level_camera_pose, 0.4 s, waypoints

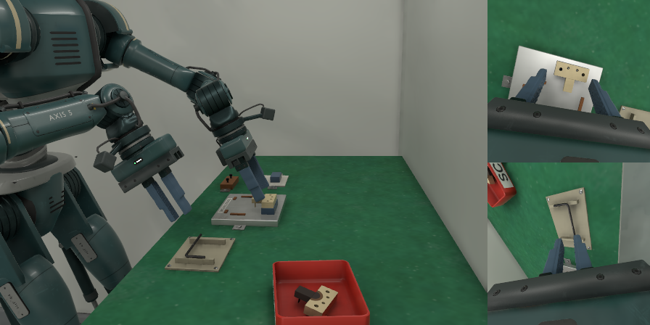R -123 259 756, 50 86 -9, -85 50 16, 18. L 24 277 928, 42 91 -5, -15 2 -99, 72. Base. Camera 336, -1 23 97, 100 4 0
R469565439550586491415550516018 L506569482542591495485502401072 B500500500

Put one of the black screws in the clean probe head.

L495563511520598500509498400032
